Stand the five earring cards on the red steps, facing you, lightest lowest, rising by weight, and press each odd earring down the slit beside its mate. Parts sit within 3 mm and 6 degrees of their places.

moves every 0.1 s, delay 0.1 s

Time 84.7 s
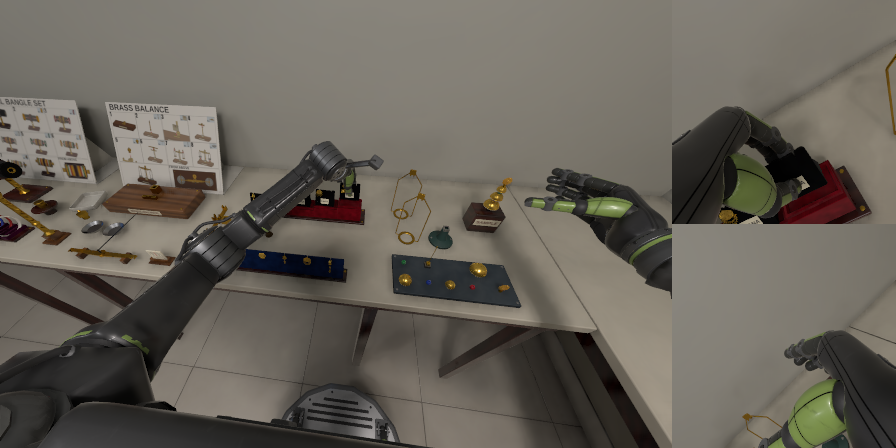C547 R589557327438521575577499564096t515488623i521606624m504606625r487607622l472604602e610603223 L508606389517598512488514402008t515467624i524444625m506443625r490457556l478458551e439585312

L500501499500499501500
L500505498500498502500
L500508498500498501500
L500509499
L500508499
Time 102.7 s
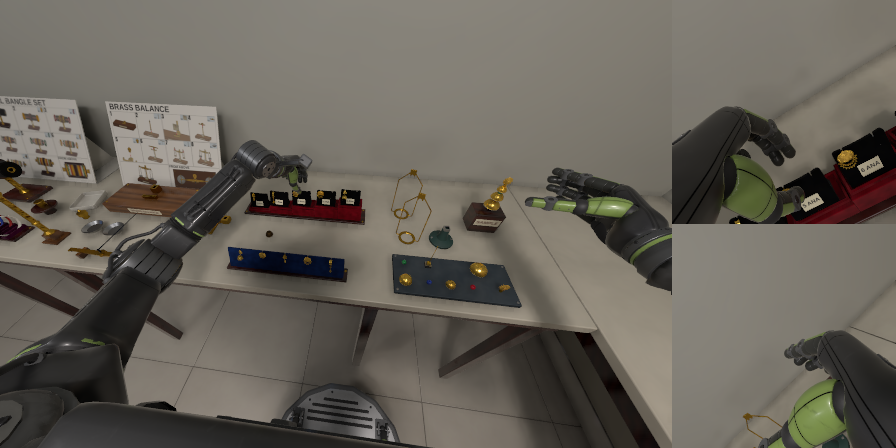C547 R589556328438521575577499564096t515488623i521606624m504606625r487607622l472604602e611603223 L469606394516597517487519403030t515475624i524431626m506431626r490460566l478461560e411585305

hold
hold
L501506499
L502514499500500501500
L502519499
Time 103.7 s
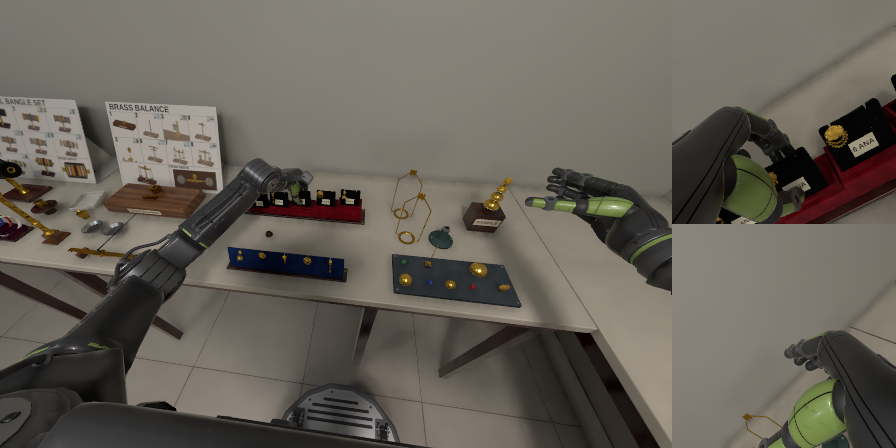C547 R589556328438521575577499564096t515488623i521606624m504606625r487607622l472604602e611603223 L469617394515597517486519403030t515475624i524431626m506431626r490460566l478461560e412590302

hold
hold
Lt500495500i500505500m500506500
hold
Lt500495500i500506500m500506500
Lt500496500i500506500m500506500
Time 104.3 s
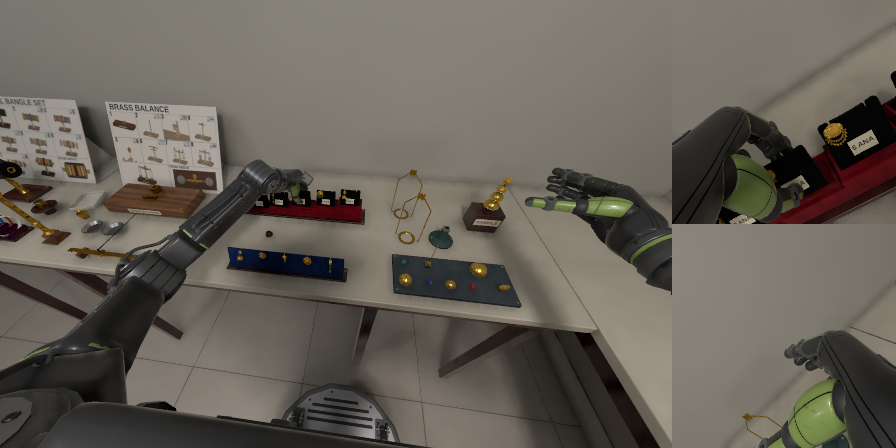C547 R589556328438521575577499564096t515488623i521606624m504606625r487607622l472604602e611603223 L468617394515597517486519403021t515471624i524435626m506436626r490460566l478461560e412590302

Lt500496500i500506500m500506500
Lt500496500i500506500m500506500
Lt500498500i500506500m500501500
Lt500500499i500506500m500500499
Lt501495499i499502499m500504499
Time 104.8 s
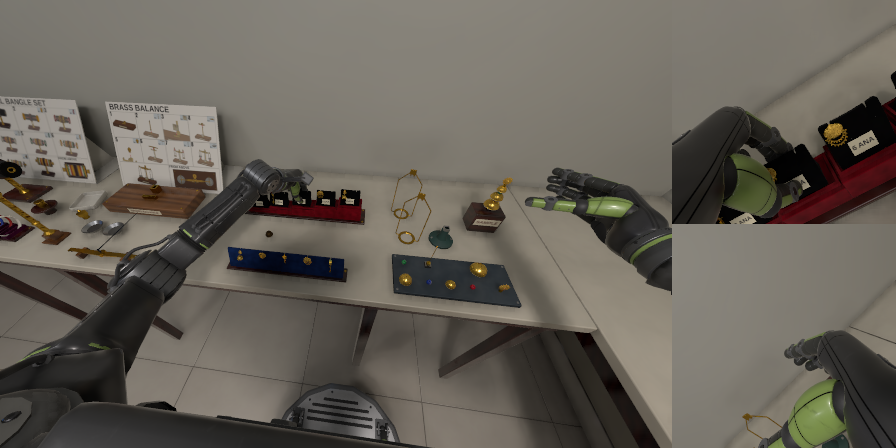C547 R589556328438521575577499564096t515488623i521606624m504606625r487607622l472604602e611603223 L468617394515597517486519403012t515469625i524443626m506442626r490460566l478461560e412590302

Lt501489497i499503498m500506498r500500498l501499498
Lt501485496i499504497m499506497r500500497
Lt501487496l501499497
Li499505498m499506497r500500497
Lm500506498r500500497l500500498
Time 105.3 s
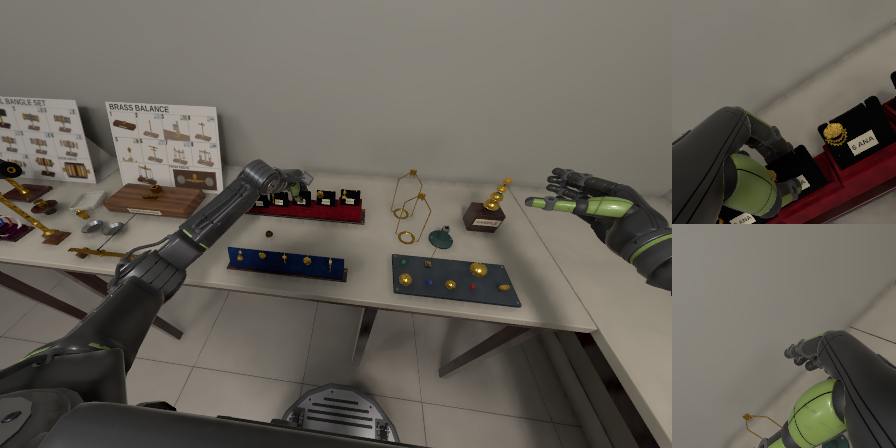C547 R589556328438521575577499564096t515488623i521606624m504606625r487607622l472604602e611603223 L468617394515597517486519403009t515467624i524443625m506443625r490459563l479460557e412590302

Ll500500498
Lr500500497l500500498
L500497499
L500495499500500499500i499506498r500499497l500499498
L501495500499501498500
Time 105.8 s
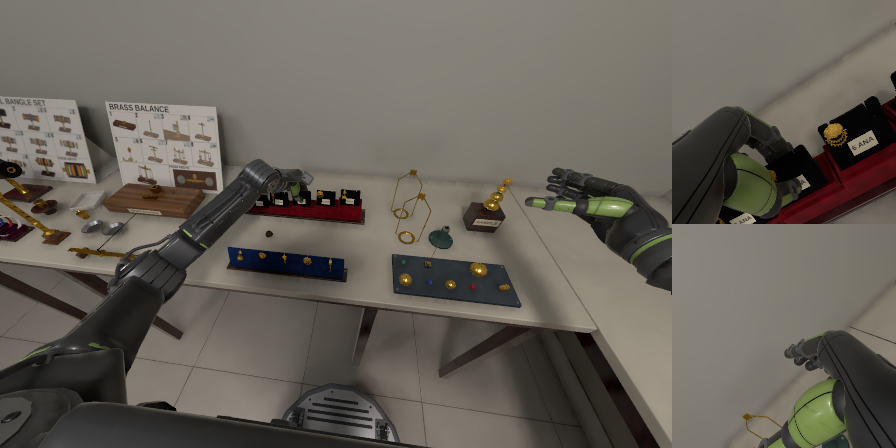C547 R589556328438521575577499564096t515488623i521606624m504606625r487607622l472604602e611603223 L469617394515597517486519403008t515467624i524443625m506443625r490459559l479460554e412590302

hold
L500499500499501498500r500499498l500499498
L501500500499501498500
L501502500
L500503499499500500500
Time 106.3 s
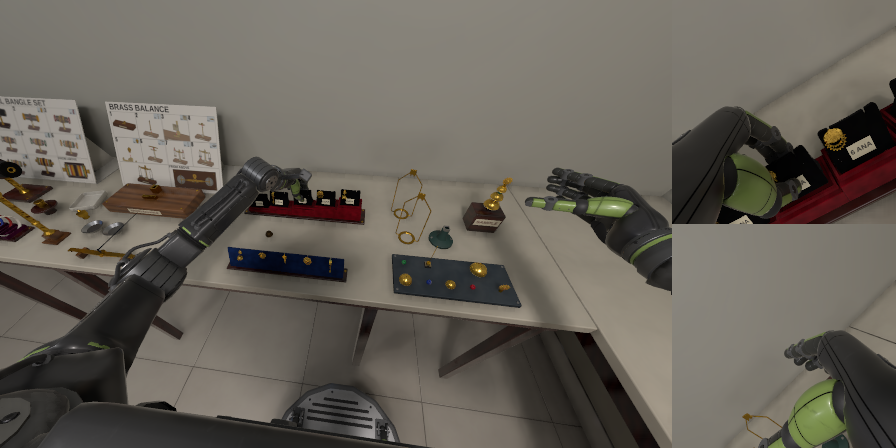C547 R589556328438521575577499564096t515488623i521606624m504606625r487607622l472604602e611603223 L469617394519597515485518403008t515467624i524444625m506444625r490458556l478458551e412589303

L499505499
L500505499
L500503499
hold
hold
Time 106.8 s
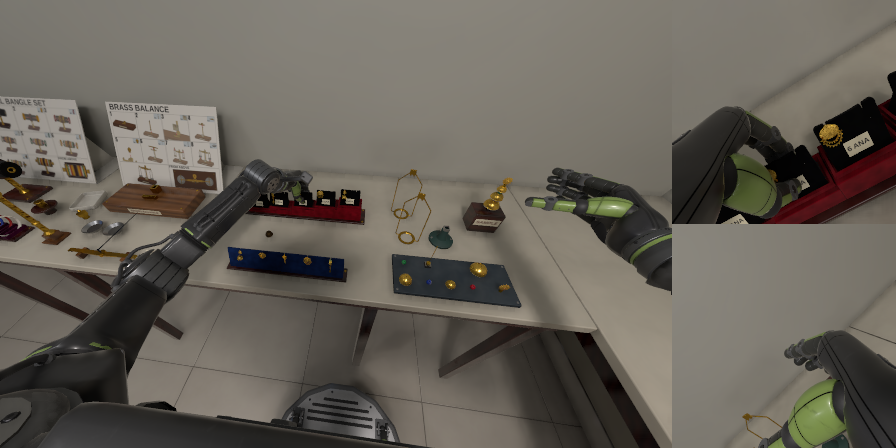C547 R589556328438521575577499564096t515488623i521606624m504606625r487607622l472604602e611603223 L470619394518597514485517402009t515467624i524443625m506443625r490458556l478458551e413590303

Lt500494498i499503499m500503498
Lt500501500i500501500m500501500
Lt500502500i500498500m500498500
Lt500504500i500496500m500496500
Lt500509500i501488500m500487500r500501502l500501501
Lt500509500i500489500r500501506l501503503
Lt500504500i500493500m500493500r500501505l500501504
Li499498500l501501503
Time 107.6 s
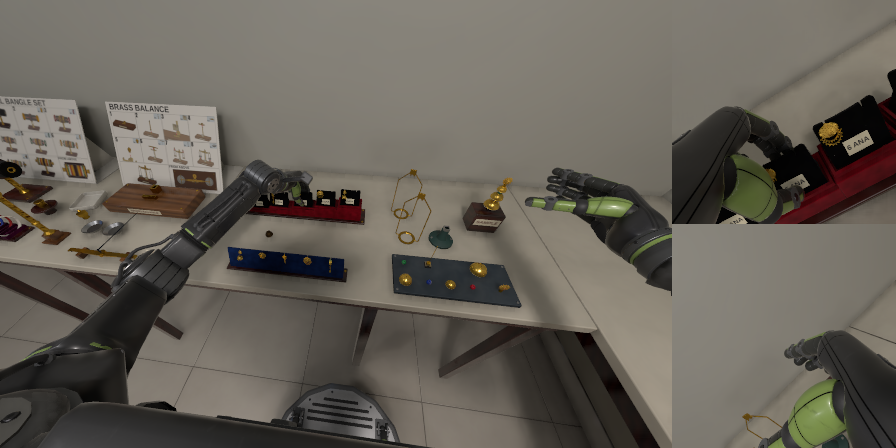C547 R589556328438521575577499564096t515488623i521606624m504606625r487607622l472604602e611603223 L470619394518597514485516402028t515476624i525433625m506432625r490459558l478460552e413590302

Lt500498500r500500502l500499504
Lr500500502
Lr500500502l500500503
Lr500500502
Lr500500502
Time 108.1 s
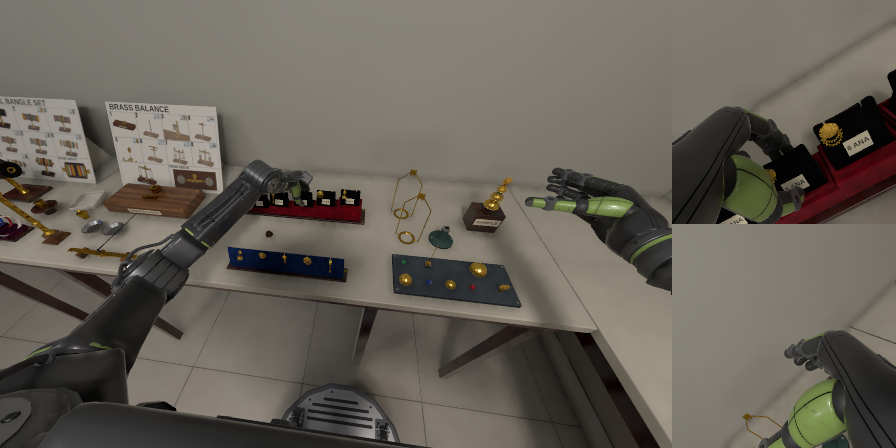C547 R589556328438521575577499564096t515488623i521606624m504606625r487607622l472604602e611603223 L470619394518597514485517402029t515475624i524431625m506431625r490459564l478460558e413590303

L499494500r500500502l501500501
L499485501
L499478501l500501501
L498474501
L488477502501500500500
L473487501501499500500
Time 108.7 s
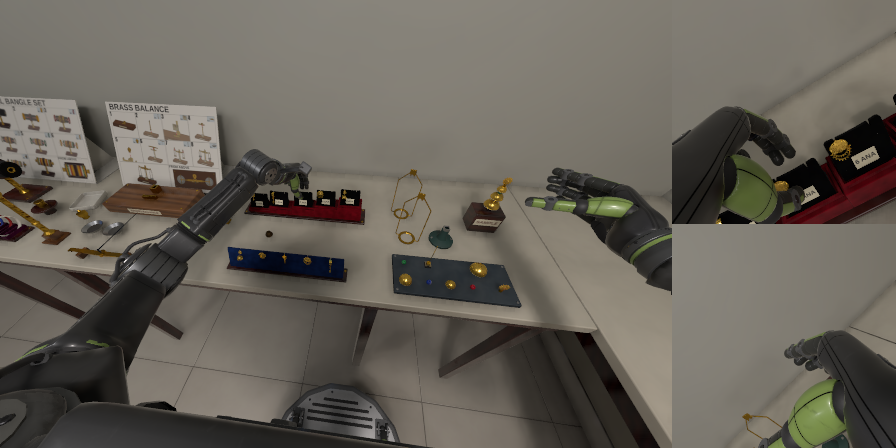C547 R589556328438521575577499564096t515488623i521606624m504606625r487607622l472604602e611603223 L469611395519597514486517402029t515475624i524431625m506431625r490459566l478461560e413587304

L462495500501499501500l501500500
L458498499502499501500e475494488
L464500499
L475502499501499500500
L486502499
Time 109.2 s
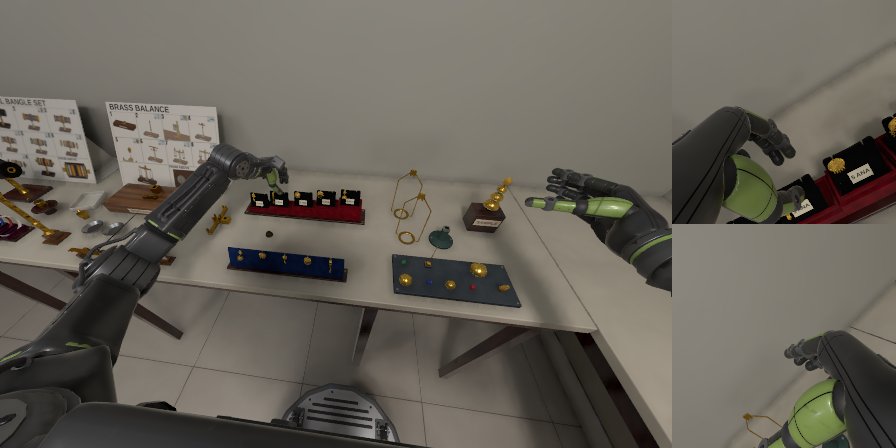C547 R589556327438521575577499564096t515488623i521606624m504606625r487607622l472604602e611603223 L452608396517597517487519403029t515475624i524431625m506431625r490459566l479461560e403584300

hold
hold
hold
hold
L501506500501499503500
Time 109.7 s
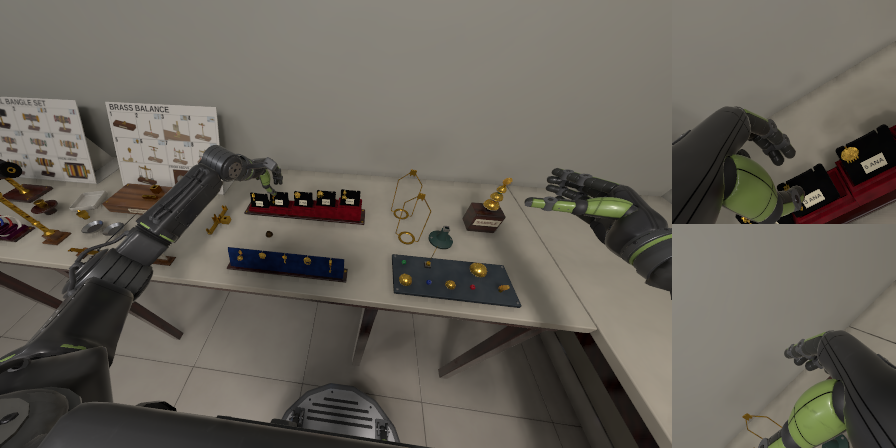C547 R589557328438521575577499564096t515488623i521606624m504606625r487607622l472604602e611603223 L448609396517597517488519403029t515475624i524431625m506431625r490459566l479461560e401584299

L502513501502497506500
L503518500
L502519499500499502500
L500519499
L499516500
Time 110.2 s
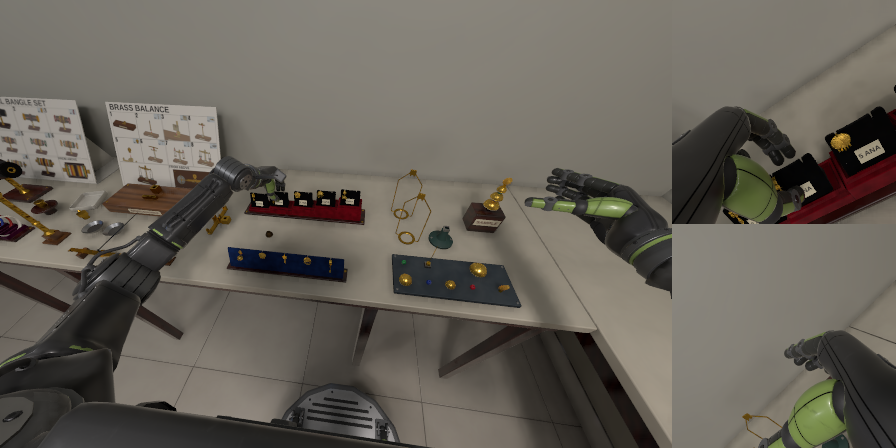C547 R589557328438521575577499564096t515488623i521606624m504606625r487607622l472604602e611603223 L449617396510598519489520403029t515475624i524431625m506431625r490459566l479461560e403587298

L499509499
hold
hold
hold
Lt500495500i500505500m500505500
hold
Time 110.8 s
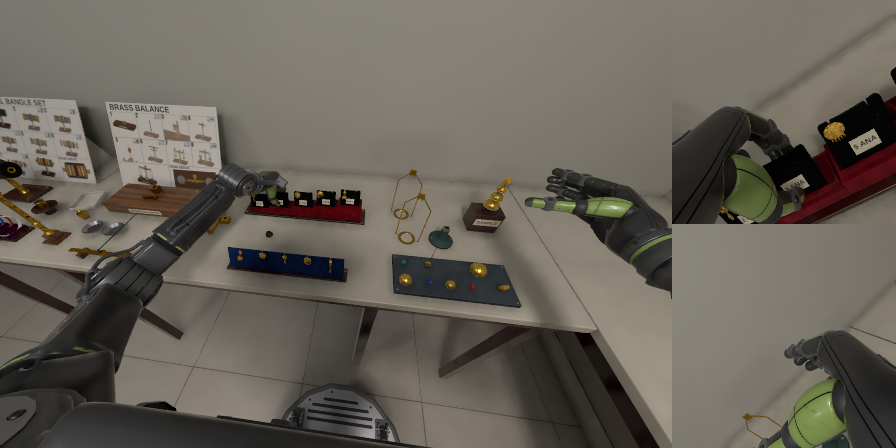C547 R589557328438521575577499564096t515488623i521606624m504606625r487607622l472604602e611603223 L449621396510598519489520403029t515475624i524431625m506431625r490459566l479461560e403589298

Li500505500m500505500
Lt500496500i500505500m500505500
Li500505500m500505500
Lt500496500i500505500m500505500
Lt500496500i500505500m500505500
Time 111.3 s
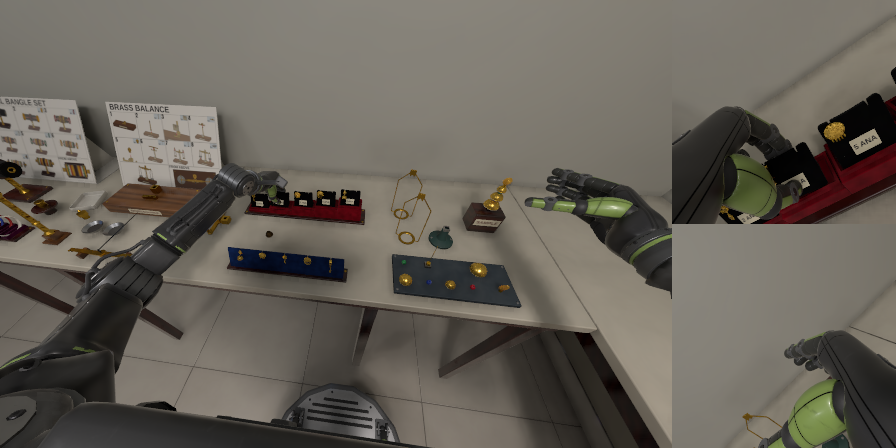C547 R589557328438521575577499564096t515488623i521606624m504606625r487607622l472604602e611603223 L449621396510598519489520403013t515468624i524440625m506440625r490459566l479461560e403589298

Lt500496500i500505500m500505500
Lt500499500i500501500m500501500
Lt500495498i499502499m500502498l500500499
Lt501490497i499504498m499504497r500500497l500500497
Lt501488496i499505498m499505497
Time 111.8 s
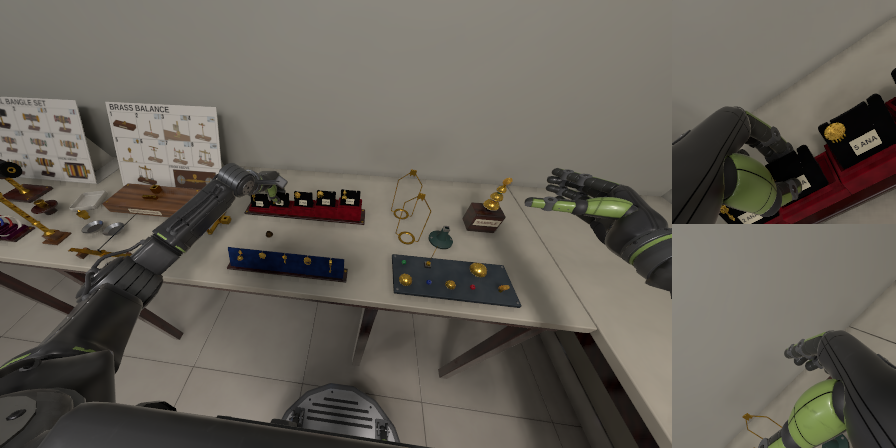C547 R589557328438521575577499564096t515488623i521606624m504606625r487607622l472604602e611603223 L449620396510598519489520403009t515466624i524443626m507442625r490459565l479461559e403589298

Li499505498r500500497l501500497
Li499506498m500506498r500500497l501499497
hold
Lr500500497l500500498
Lr500500497l500500498
hold
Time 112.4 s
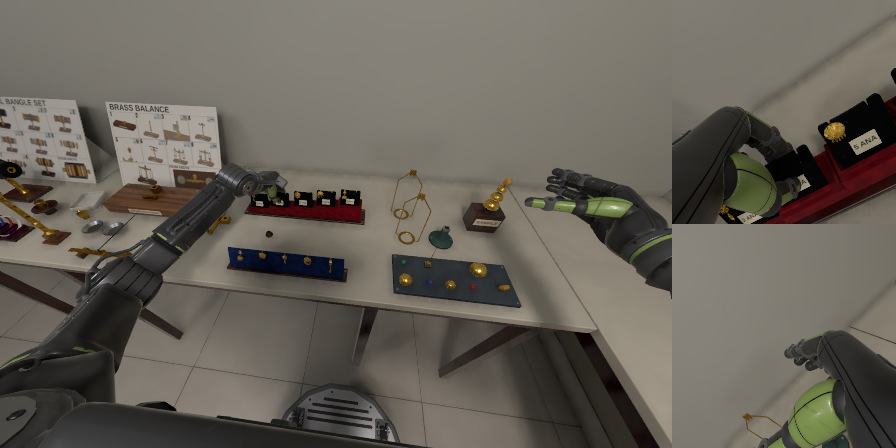C547 R589557328438521575577499564096t515488623i521606624m504606625r487607622l472604602e611603223 L449621396510598519489520403007t515465624i524443625m506443625r490460560l479460554e403589298

L500497500
L500496500r499499498l500499499
L500496500500501499500
L500497500499501498500
L500498500499501498500i499505498r500498499l500499499
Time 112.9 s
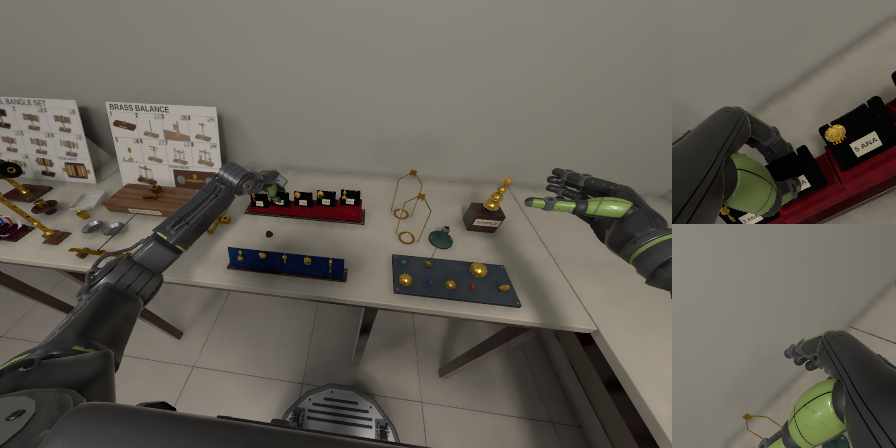C547 R589557328438521575577499564096t515488623i521606624m504606625r487607622l472604602e611603223 L449620396511598518489520403007t515465624i524444625m506443625r490459557l479459552e404588298

L501498500499501498500
L501498500499501499500
L500499500499501499500
L500500499499501498500
L500499499499501498500
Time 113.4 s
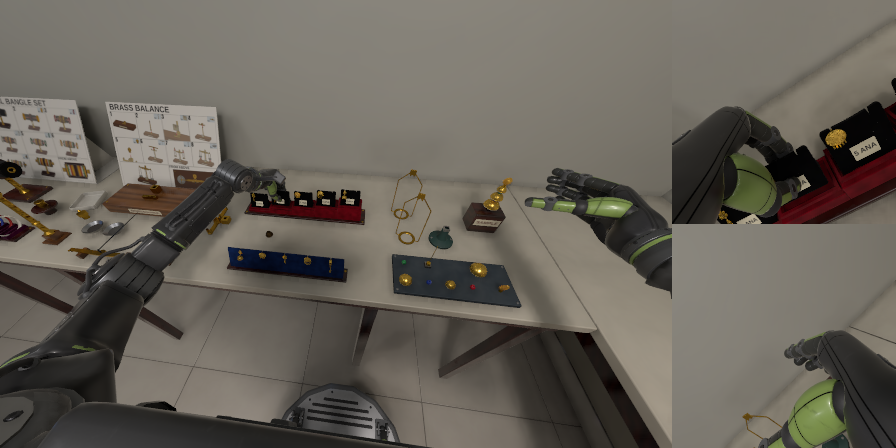C547 R589557328438521575577499564096t515488623i521606624m504606625r487607622l472604602e611603223 L450619397514598516487518402007t515465624i524444625m506443625r490457556l478458551e404588299

L500501499
L500504500
L500506500
L499505499
L499505499
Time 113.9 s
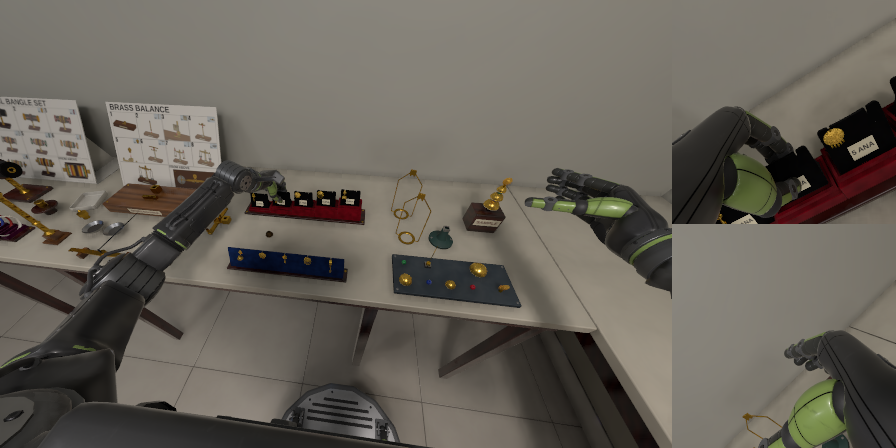C547 R589557328438521575577499564096t515488623i521606624m504606625r487607622l472604602e611603223 L450621397516598515487517402007t515466624i523444625m506444625r490457556l478458551e404588299

hold
Li500503500m500503499
hold
hold
L499500501
L499497501499500500500
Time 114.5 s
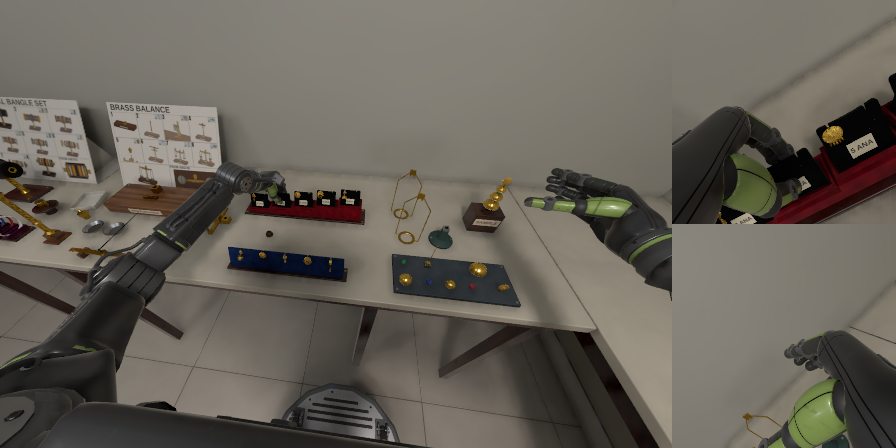C547 R589557328438521575577499564096t515488623i521606624m504606625r487607622l472604602e611603224 L450621397516598515487517402007t515467624i524445625m507444625r490457556l478458551e404588299

L499497500498500500500t501487496
L499498500498500500500
L500498499497500500500
L500498499497500500500
L499498500497500500500
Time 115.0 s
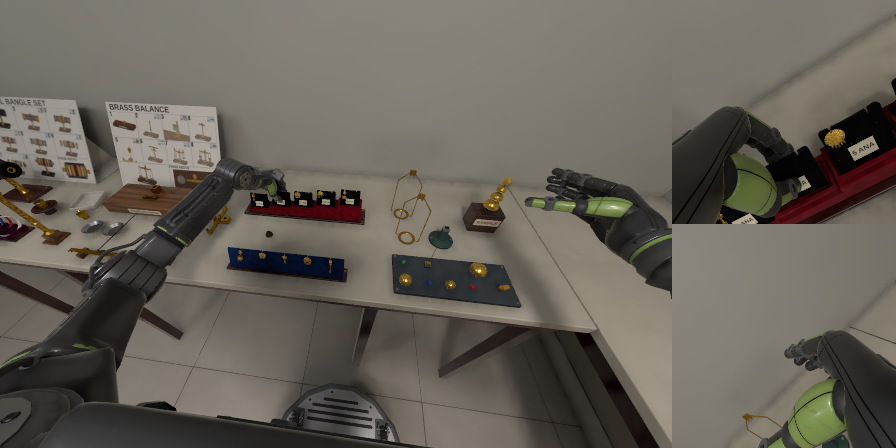C547 R589557328438521575577499564096t515488623i521606624m504606625r487607622l472604602e611603223 L450620397516598511487513402007t515466624i524444626m507443625r490457556l478458551e405587300

L499498500497500500500i498504498
L500498500497500500500
L500498500498499500500
L499498500498499500500
L499498499497500500500
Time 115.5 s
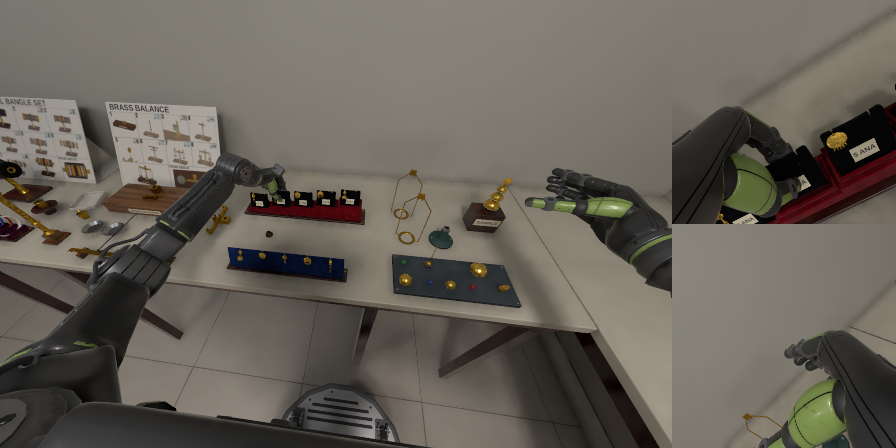C547 R589557328438521575577499564096t515488623i521606624m504606625r487607622l472604602e611603223 L450620397516599506488508401007t515465624i523443625m507443625r490457556l478458551e407586302

L499499499497500500500
L499499500497500500500
hold
hold
hold
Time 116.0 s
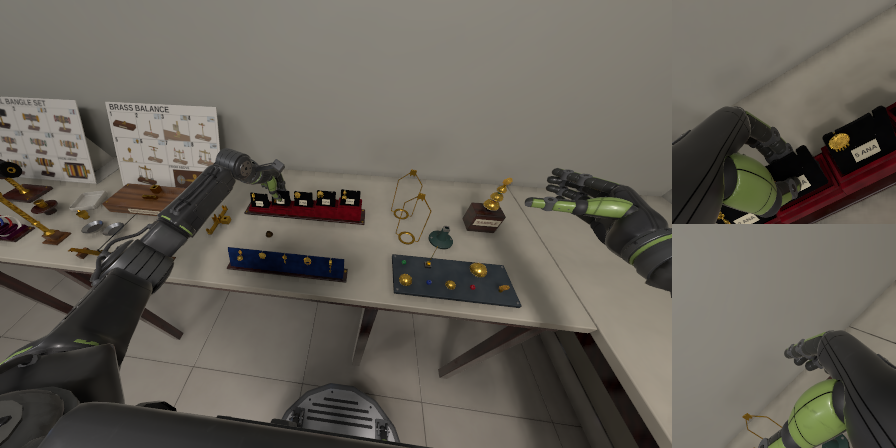C547 R589557327438521575577499564096t515488623i521606624m504606625r487607622l472604602e611603223 L450620397516599502488504401007t515465624i523443625m507443625r490457556l478458551e408584303

L500499498501500499500
L499499498502500499500
L499499498
L499498498502500500500
L499498498502500499500
L499499498502500499500
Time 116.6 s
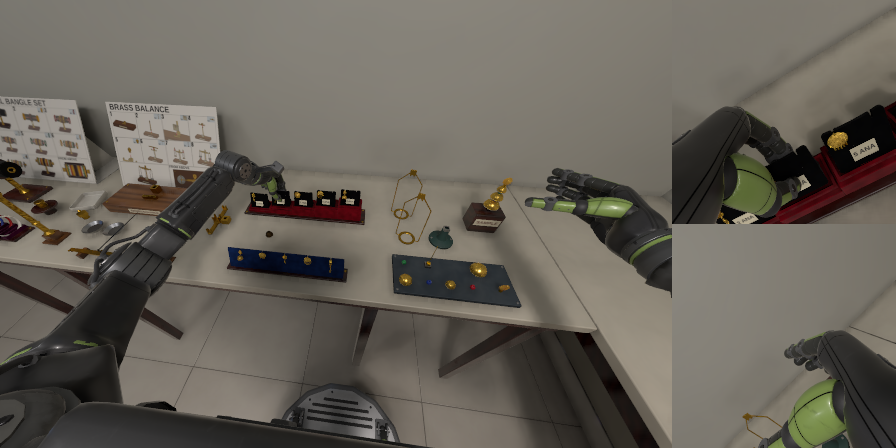C547 R589557327438521575577499564096t515488623i521606624m504606625r487607622l472604602e611603223 L450620397517598504488506401007t515465624i523443625m507443625r490457556l478458551e407585302

L499499498502500499500
L500499498502500500500
L500499498502500500500
L500499498502501499500
L499499498502501499500
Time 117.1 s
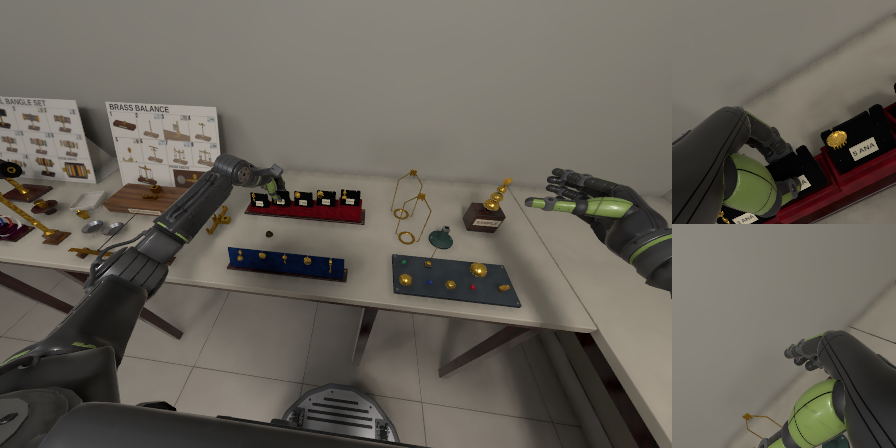C547 R589557328438521575577499564096t515488623i521606624m504606625r487607622l472604602e611603223 L450620396518598507488510401007t515465624i523443625m507443625r490457556l478458551e406586301

L499499498502500500500
L499500498502500500500
L499501498
L499504499501500499500
L500505499
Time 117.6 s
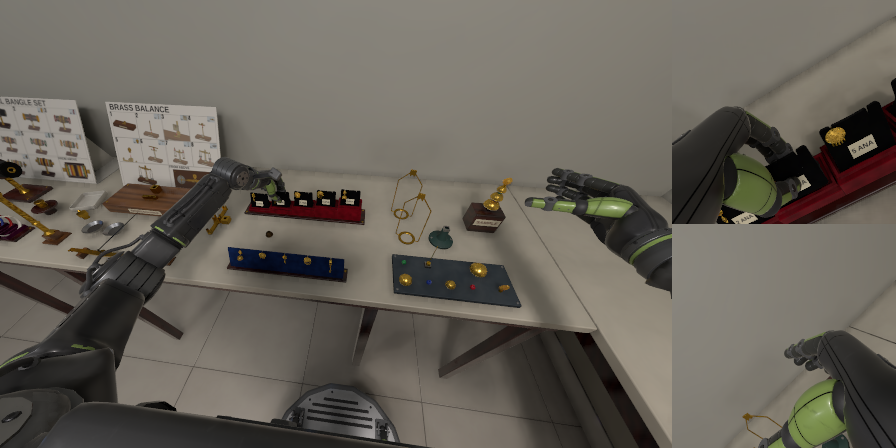C547 R589557328438521575577499564096t515488623i521606624m504606625r487607622l472604602e611603223 L450620396518598510487513402007t515465624i523443625m507443625r490457556l478458551e404587299

L500504499500500500500t500489497i500505498m499505498
hold
hold
L500499499500500500500
hold
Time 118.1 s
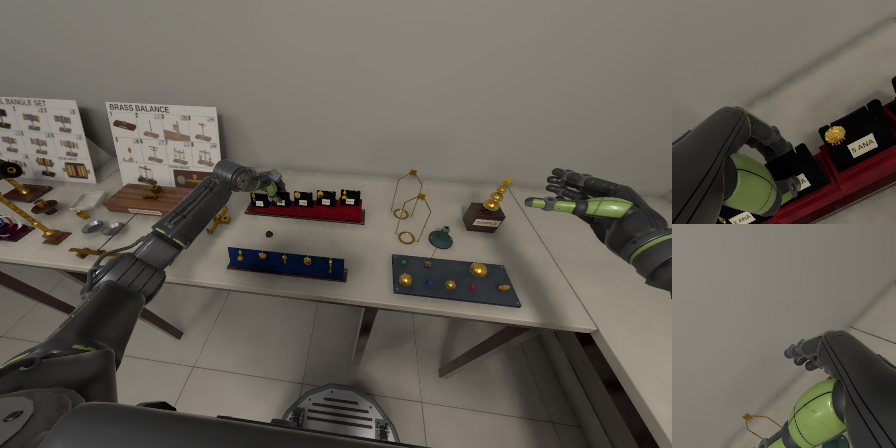C547 R589557328438521575577499564096t515488623i521606624m504606625r487607622l472604602e611603223 L450621397519598511487514402007t515464624i524442625m506442626r490457556l478458551e405588299

hold
L499499499
hold
Lt500493498i499503499m500504498
Lt500498500i500501500m500501500
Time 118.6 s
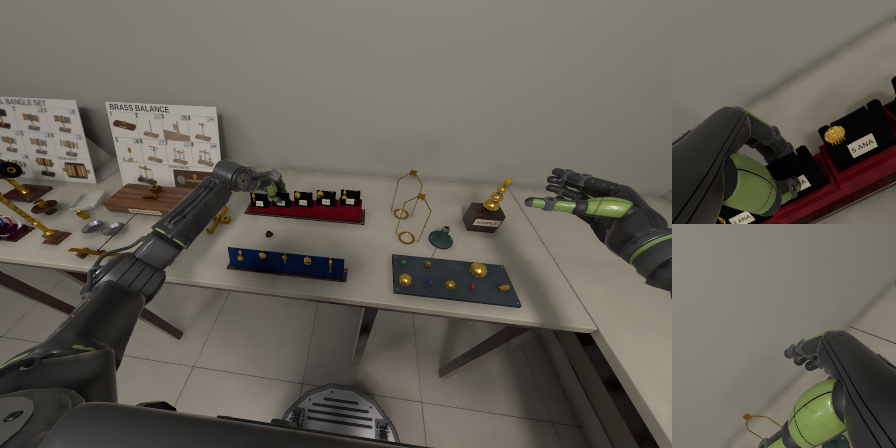C547 R589557328438521575577499564096t515488623i521606624m504606625r487607622l472604602e611603223 L450621396519598511487514402007t515465624i524443625m506442626r490457556l478458551e405588299

Lt500502500i500498500m500498500
Lt500503500i500496500m500496500
Lt500506500i500493500m500492500r500500501l500500501
Lt500510500i500490500m500490500r500501502
Lt500507500m500493500r500502506l501502505
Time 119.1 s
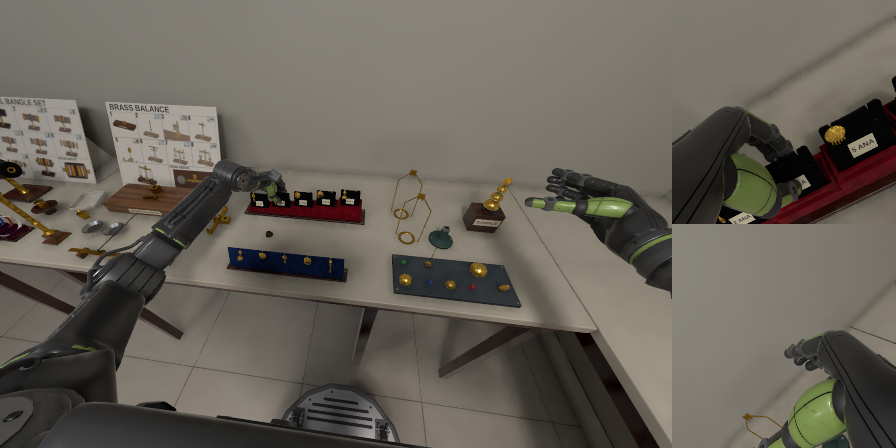C547 R589557328438521575577499564096t515488623i521606624m504606625r487607622l472604602e611603223 L450621396519598511487514402016t515469624i524439625m506438626r490457556l478458551e405588299

Lt500503500r500501504l500501503
Ll501503504
Lr500500502l501502503
Ll501501503
Lr500500502
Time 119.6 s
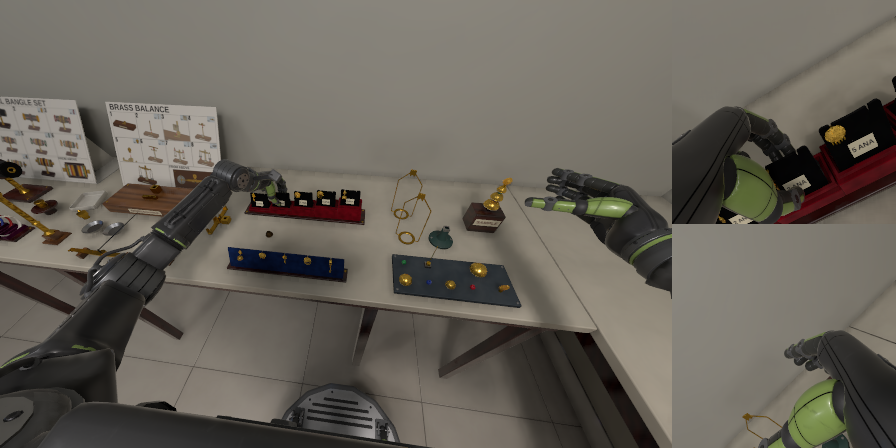C547 R589557328438521575577499564096t515488623i521606624m504606625r487607622l472604602e611603223 L450621396519598511487514402029t515475625i524431625m506431626r490459562l479462557e405588299

Lr500500502
Lr500500502l500499501
hold
L500497499r500501501
L500492500r500501501
L500485501
L500480501
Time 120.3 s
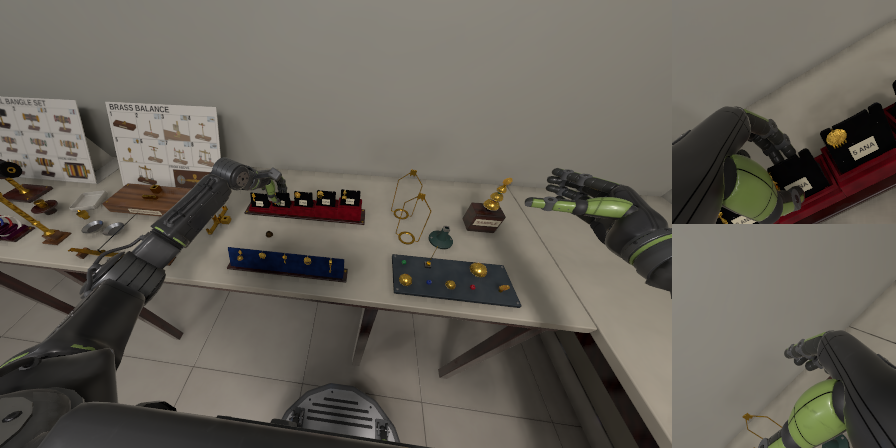C547 R589557328438521575577499564096t515488623i521606624m504606625r487607622l472604602e611603223 L450619397519598511487514402029t515475625i524431625m506431626r490460566l479461559e405587299

L500478501
L499481501
L499486500
L500492499
L500497499
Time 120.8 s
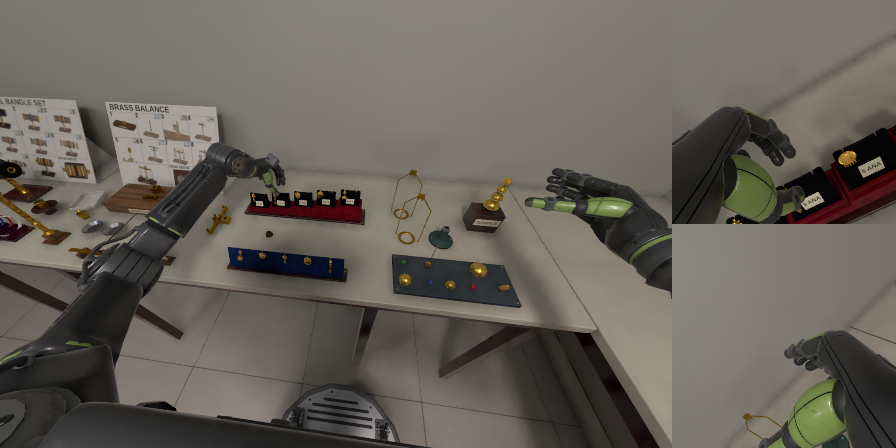C547 R589557328438521575577499564096t515488623i521606624m504606625r487607622l472604602e611603223 L450611398519598511487514402029t515475625i524431625m506431626r490460566l479461559e405584301

hold
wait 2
Lt500506501i499492502m500505497
Lt500518502i497480503m499518483
Lt500529500i496470500m499525465
Lt500530497i493473496m500518457
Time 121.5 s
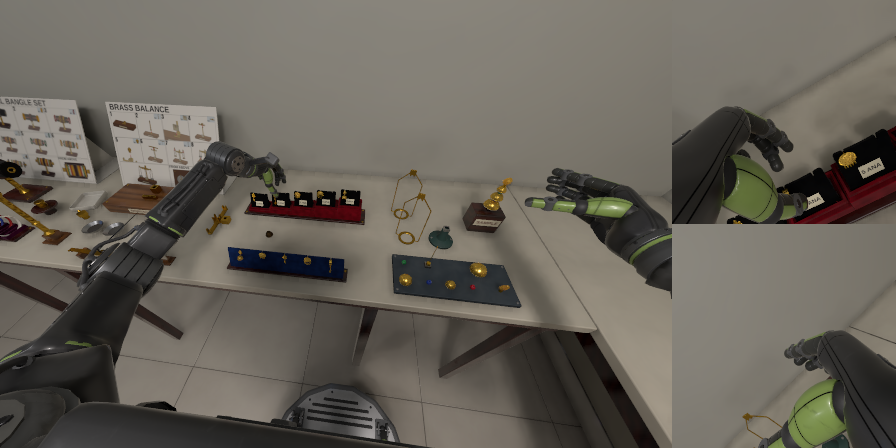C547 R589557328438521575577499564096t515488623i521606624m504606625r487607622l472604602e611603223 L450610398519598511487514402042t515487626i522416628m505445614r490460566l479461559e405584302

Li494484496m501505472
Lm501501488
Lm500500495
Lm500500496
hold
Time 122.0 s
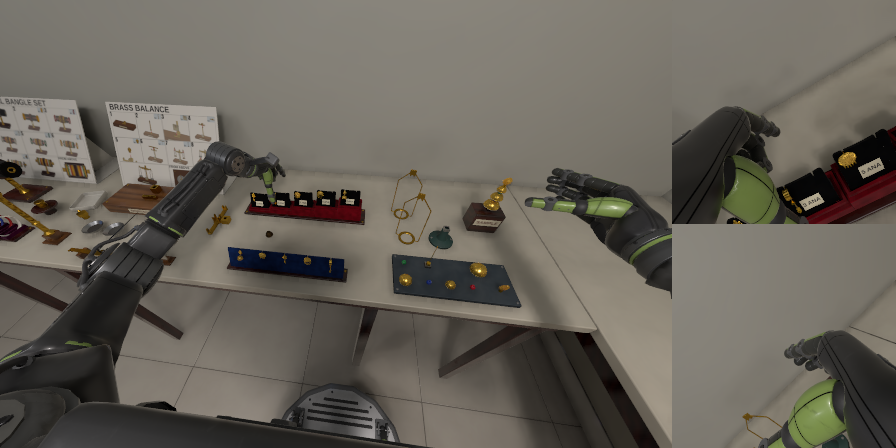C547 R589557328438521575577499564096t515488623i521606624m504606625r487607622l472604602e611603223 L450610398519598511487514402071t515512623i516395624m506457576r490460566l479461559e405584302

hold
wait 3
L498499494501503502500t500485501i499516501
L497499489502507504500t501483499i500517499
L496499484503511505500t501486497i500514495
L494499480504515506500t500490491i501513483
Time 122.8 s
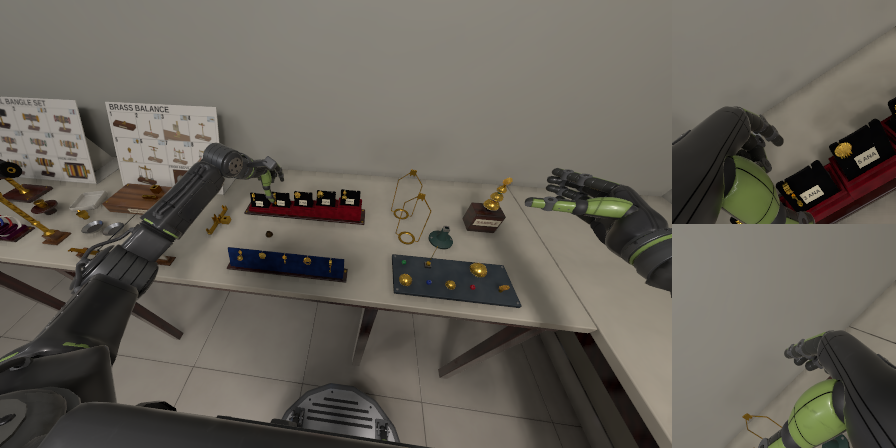C547 R589557327438521575577499564096t515488623i521606624m504606625r487607622l472604602e611603223 L449610395516598512480515403049t515497623i515411624m506456575r490460566l479461559e403584300

L493499478504516507500t501489485i501511485
L493499478504516507500t501490487i501510490
L494499478504517507500t501489491i501510497
L494499478504517507500t501490497i501505500
L494499478504517507500t500495499i501505500
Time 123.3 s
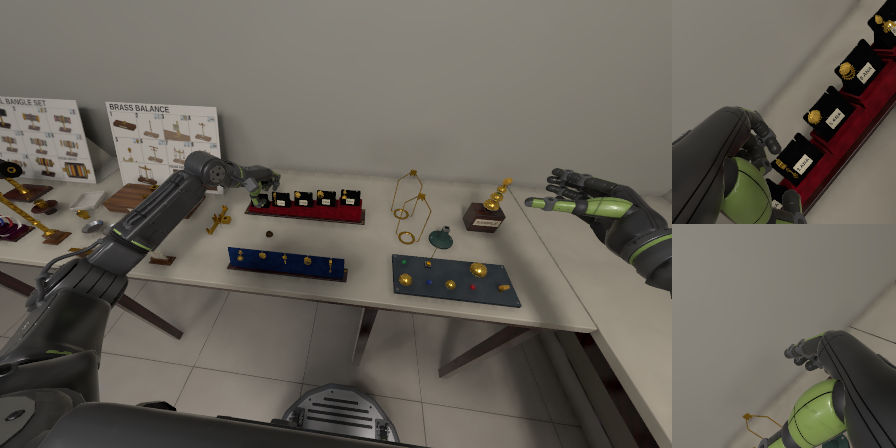C547 R589557328438521575577499564096t515488623i521606624m504606625r487607622l472604602e611603223 L446610384507598516450518415023t517480607i517429608m506456575r490460566l479461559e393583293

L494499478504516507500i500504500
L494499477505516507500
L494499477505517507500t500498500
L493499477504517507500t501496500
L493499478504516507500t500499500i500502500
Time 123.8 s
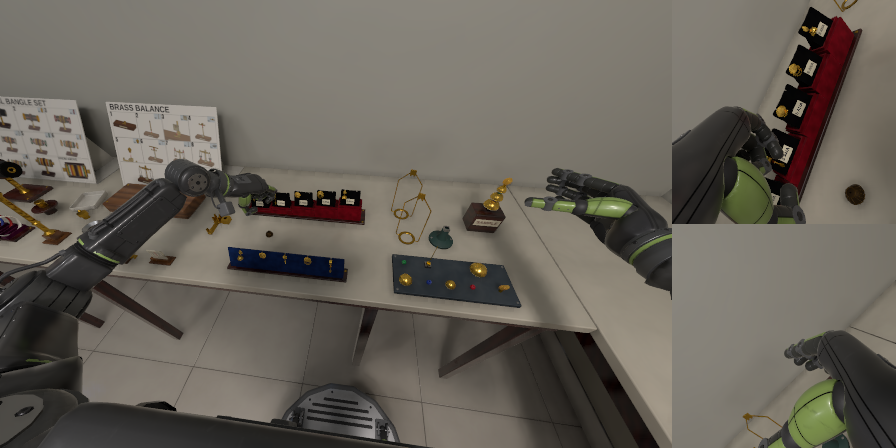C547 R589557328438521575577499564096t515488623i521606624m504606625r487607622l472604602e611603223 L442610373500597524425516436016t517476607i517433608m506456574r490460566l479461559e385580285

L494500477504516507500t500498499i500504499m500500498r500500499l500500499
L494499477504516507500t500500499i500501500m500500499r500500501l500500501
L493499477504517508500t500498500i500499500m500500501r500500501l500500501
L493499478504517508500i500498500
L494500478504516507500m500500501
